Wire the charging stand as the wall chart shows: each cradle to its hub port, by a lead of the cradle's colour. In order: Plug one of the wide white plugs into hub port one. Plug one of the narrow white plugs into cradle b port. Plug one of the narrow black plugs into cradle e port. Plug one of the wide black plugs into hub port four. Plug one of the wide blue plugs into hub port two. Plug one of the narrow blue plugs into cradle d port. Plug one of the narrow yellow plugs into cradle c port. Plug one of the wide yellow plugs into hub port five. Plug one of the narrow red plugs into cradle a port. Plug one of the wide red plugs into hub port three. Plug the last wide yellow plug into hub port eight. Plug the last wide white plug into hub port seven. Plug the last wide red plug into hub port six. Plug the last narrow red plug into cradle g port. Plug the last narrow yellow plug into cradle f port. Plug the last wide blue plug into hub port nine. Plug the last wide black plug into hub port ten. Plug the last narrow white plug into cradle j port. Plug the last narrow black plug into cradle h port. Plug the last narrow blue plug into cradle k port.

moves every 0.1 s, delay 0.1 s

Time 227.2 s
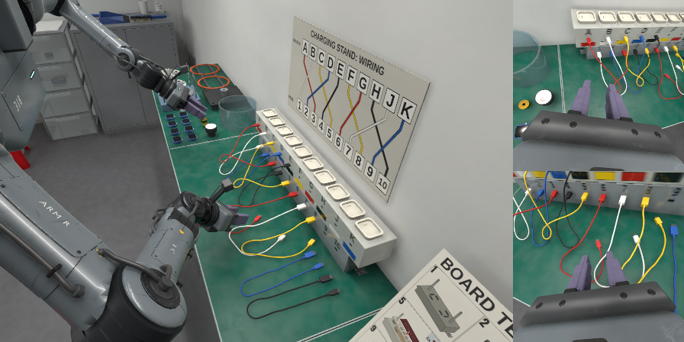C537 R493660407552564556573500432030e471585295 L456631503577564502503500400030e345541523

hold
R510505510500497500491
R520510520500494500500
R525512525501493500500
R522515523500493500500
R515519516500495500500
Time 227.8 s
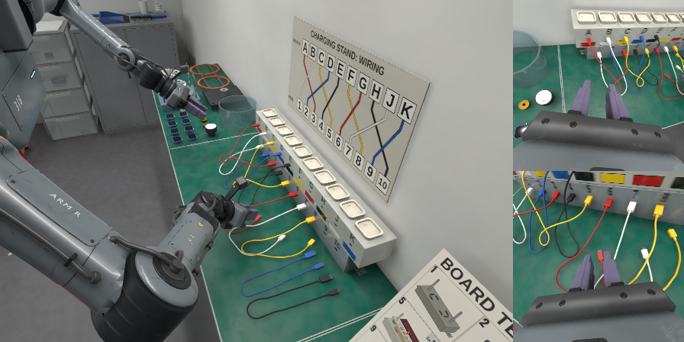C537 R501664416547564561579500438021e473586302 L456631503577564503503500400030e345541523

R509520510500497500500
R503518504
R501512501
R500506500
hold
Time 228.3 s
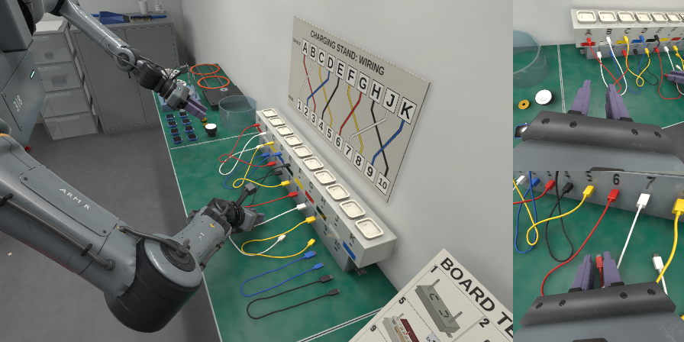C537 R505673420545564562581500442021e473589309 L456631503577564502503500400030e345541523

hold
hold
R500500500500500500479
hold
hold
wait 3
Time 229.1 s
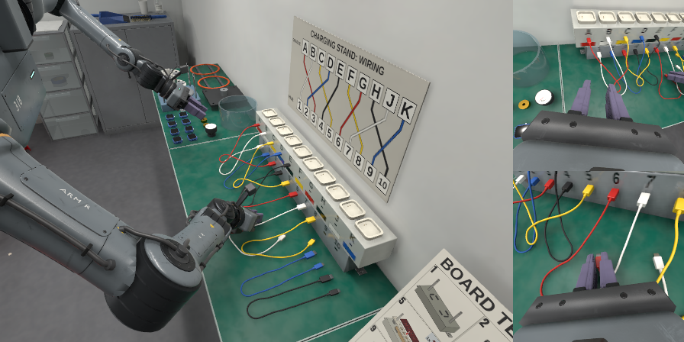C537 R505673420545564562581500442012e472589310 L456631503577564502503500400030e345541523

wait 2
R511495505500505501500
R522490511500511501500
R530489515500515500500
R533490514500517500500
R533483507500517500500
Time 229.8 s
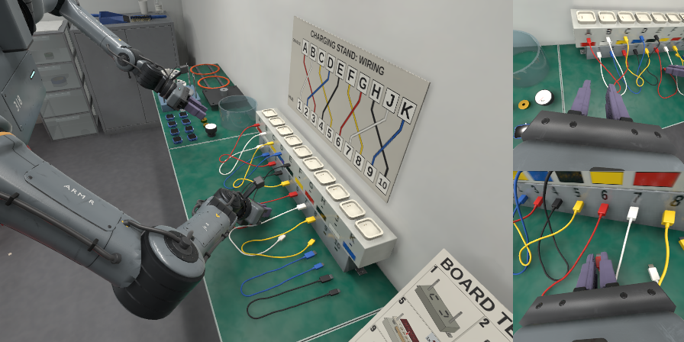C537 R513670424553564555572501431012e473590315 L456631503577564503503500400030e345541523

R531473498499517500500
R527464489499517500500
R523459485500515499500
R520464485500513499500
R518473488500510500500
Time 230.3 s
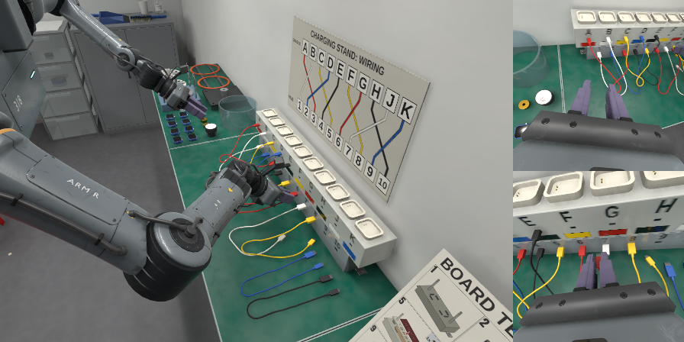C537 R529654422568564536547500412012e475588319 L456631503577564502503500400030e345541523

R516485495500506500500
R514496500500503500500
R508500501
hold
hold
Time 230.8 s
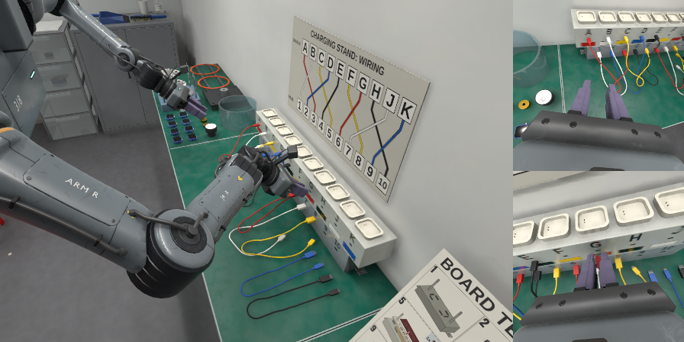C537 R537647420571564529537501407012e476587319 L456631503577564503503500400030e345541523

hold
R502501501
R504501502500501500500
R504500502
R505499502
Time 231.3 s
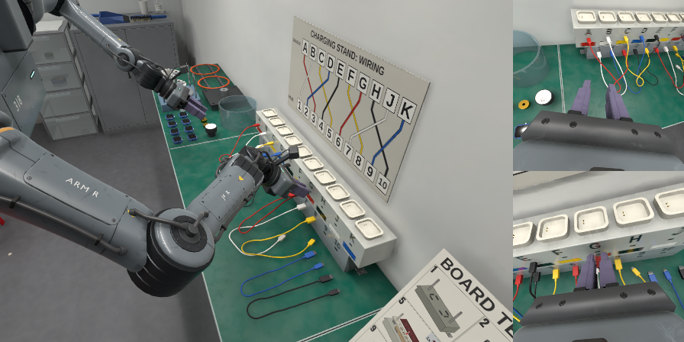C537 R538647420571564528537500407012e476587320 L456631503577564502503500400030e345541523

R507500502
R509499503
R511499504
R513498504
R512497504500500499500
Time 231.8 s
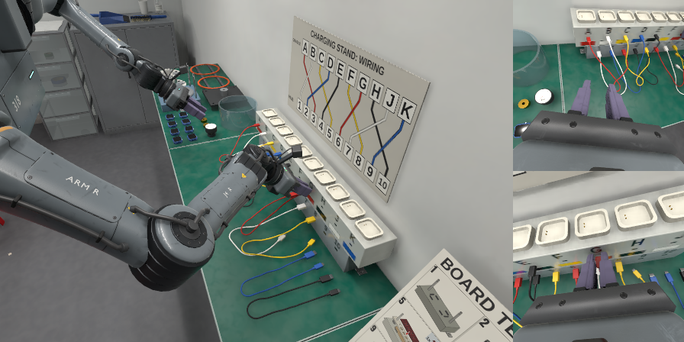C537 R540647421571565528536500407012e476587322 L456632503576564502503500400030e345541522

hold
R507498502
R503498500
R500498499
R499498499
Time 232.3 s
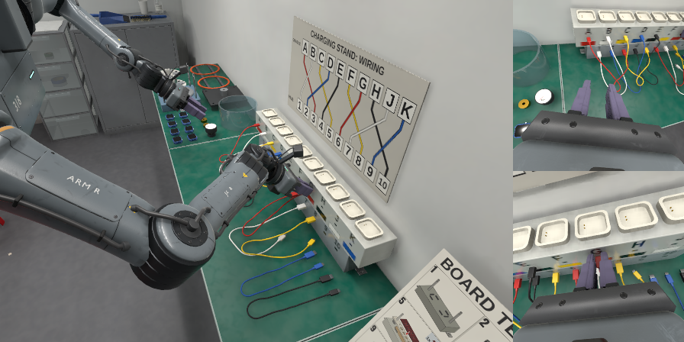C537 R540647421571565528537500407012e476587322 L456632503576564502503500400030e345541523

hold
hold
R498499499500500500518
hold
hold
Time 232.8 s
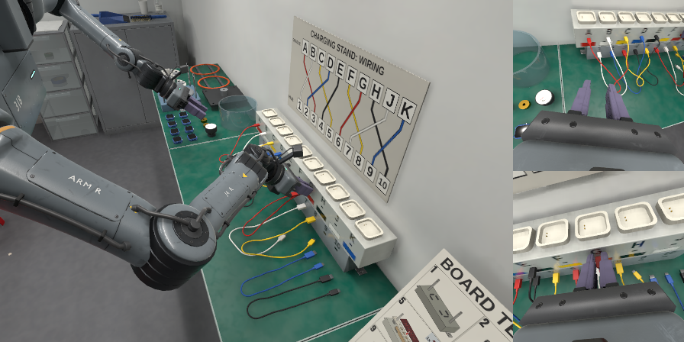C537 R540647421571564528537500407012e476587322 L456631503577564502503500400030e345541523

hold
hold
hold
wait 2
R490492496
R480485491
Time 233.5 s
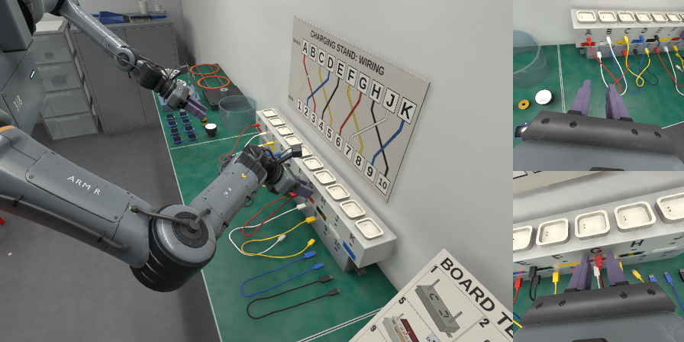C537 R540647420571564528536500407030e476587321 L456631503577564502503500400030e345541523

R477484483500497500500
R480487476500494500500
R489494466500490500500
R497504460500487500500
R500515460500486500500
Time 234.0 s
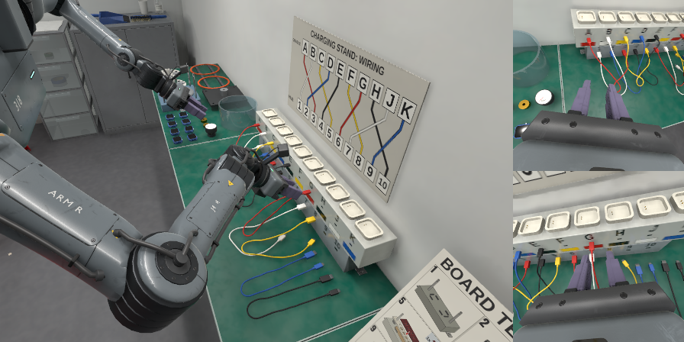C537 R530640409568564534545500411030e475584304 L456631503577564502503500400030e345541523

R500524465500487500500
R500530468500488500500
R500531470500490500500
R500526476500492500500
R500520482500494500500
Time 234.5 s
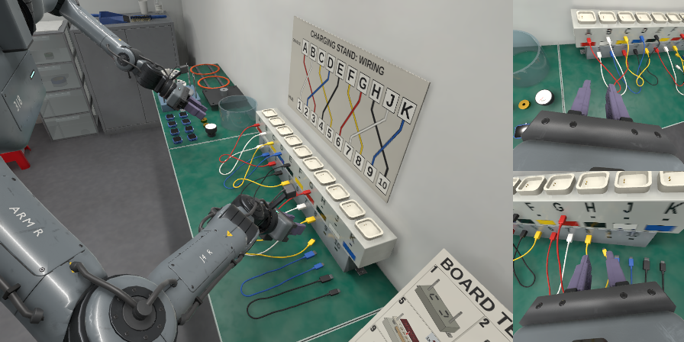C537 R530653390559564549564500423030e471578286 L456631503577564502503500400030e345541523

R500511490501497500500
hold
hold
hold
hold
R509503509499497500491
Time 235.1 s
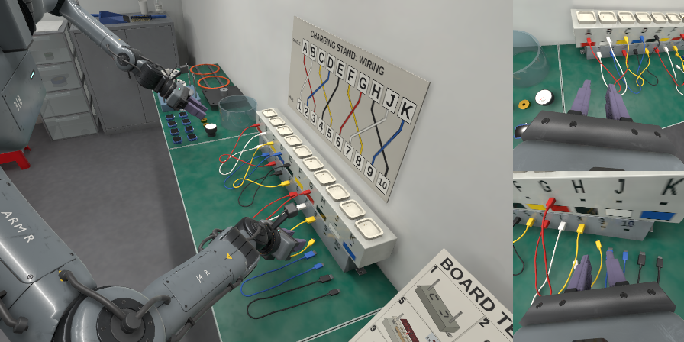C537 R530658385556564553569500427030e469578283 L456631503577564502503500400030e345541523

R519506517499495500500
R524506522500494500500
R523510521500494501500
R518516517500495500500
R512520512500497500500
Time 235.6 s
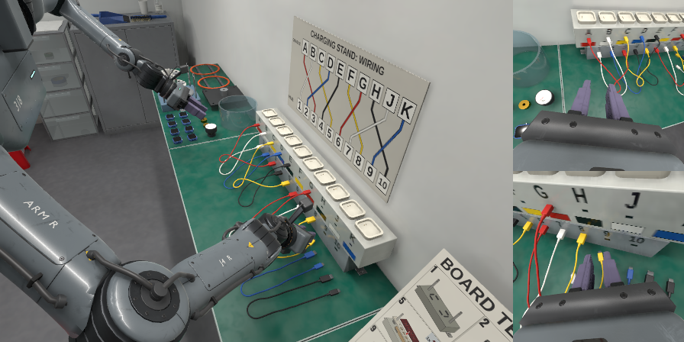C537 R540662393551565557575500433021e474580294 L456631503577564503503500400030e345541523

R506521507500498500500
R504519504
R502515502
R500511501
hold
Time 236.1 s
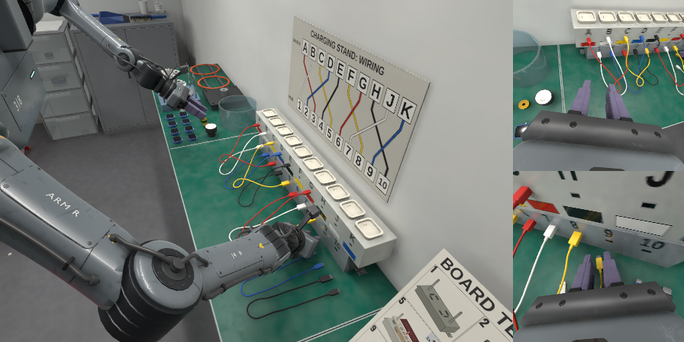C537 R544672398549564559577500436021e474585304 L456631503577564503503500400030e345541523

R500502499
hold
hold
R500500500500500500479
hold
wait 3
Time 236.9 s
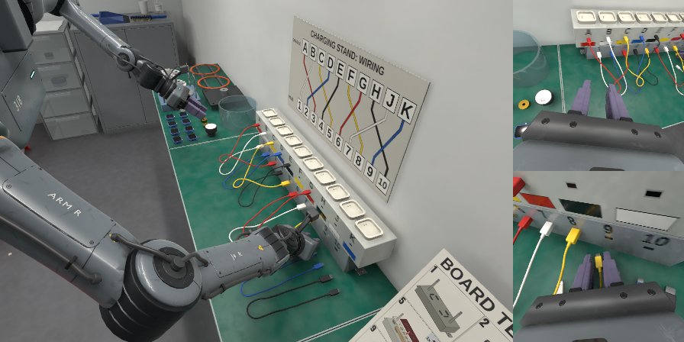C537 R543674397549564559577500436021e474586305 L456631503577564502503500400030e345541523

hold
hold
hold
R498485499
R496468499
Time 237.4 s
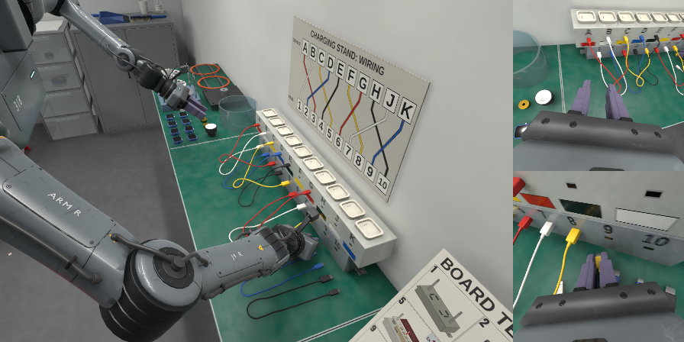C537 R543673397549564559577500436012e474586305 L456631503577564502503500400030e345541523

R496459499
R496456502500501500500
R494455509500503501500
R493456518500506500500
R490465528500509500500
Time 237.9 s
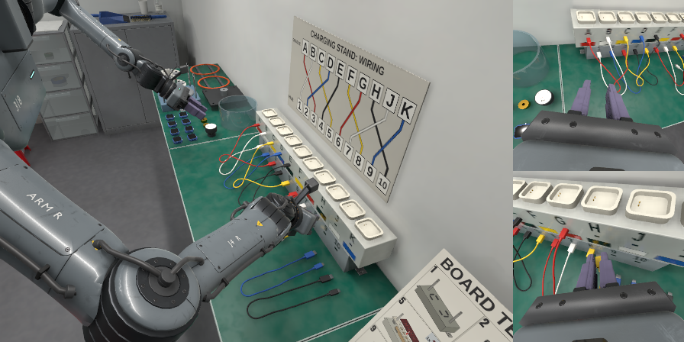C537 R540649399551565557574500433012e476577294 L456632503577564502503500400030e345541523

R488476537500512500500
R485488543500514500500
R484496545500514500500
R484500545500514500500
R485502544500514500500
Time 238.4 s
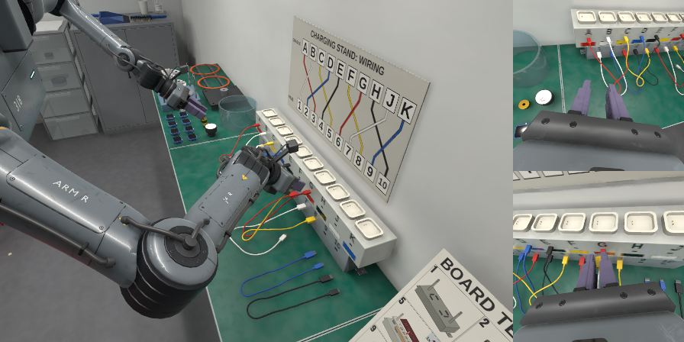C537 R533640421563565543556500417012e478581309 L456631503577564503503500400030e345541523

R488509535500514500500
R494516523499513500500
R502516512499509500500
R508511506500504499500
R508505502
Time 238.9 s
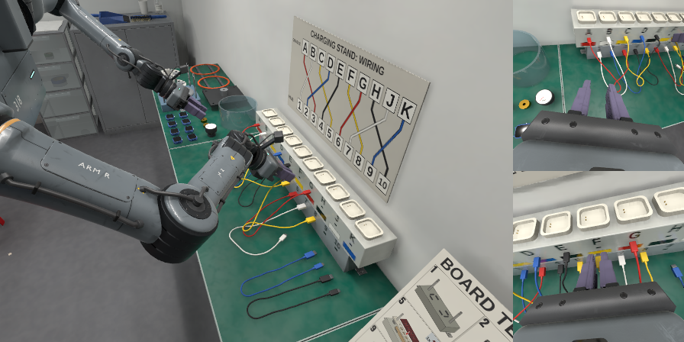C537 R529646435571565528537499407012e476587333 L456631503576564503503500400030e345541523

hold
hold
hold
R502500500
R503500501501500501500
R504500502
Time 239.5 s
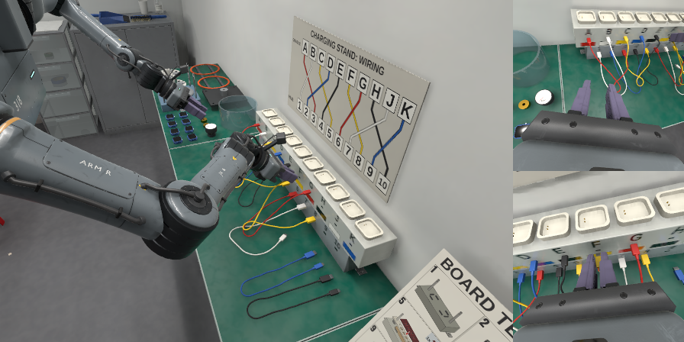C537 R531647436571564528537499407012e476587335 L456631503577564502503500400030e345541523

R505501502500500500500
R507500502
R509500503
R512499504
R513498505
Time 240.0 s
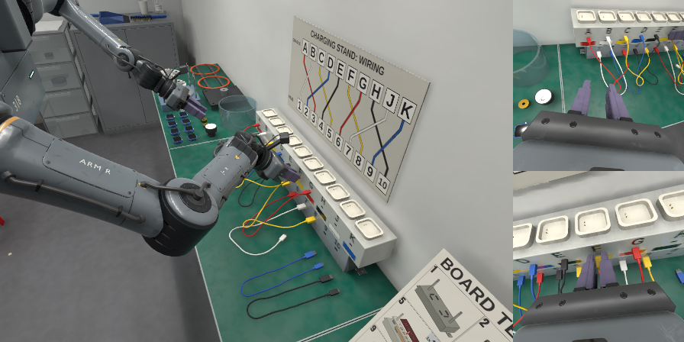C537 R533648436571565528537500407012e476587336 L456632503576564502503500400030e345541523

hold
R510498504
R506498502
R502498501
R500498500
